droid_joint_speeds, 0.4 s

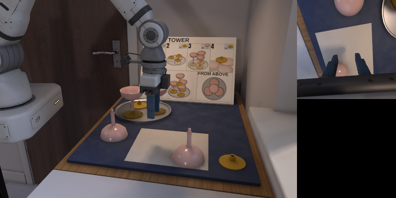R joints 9 30 110 1 41 4, 551 -79 126, -2 1 -100, 24 97 1, 40. Torso joints 553. Camera 582 -761 422, -6 93 -35, 100 6 -2

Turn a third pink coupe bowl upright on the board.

[0.31, -0.05, 0.20, 0.68, -0.75, -1.50, 0.64, 0.000]
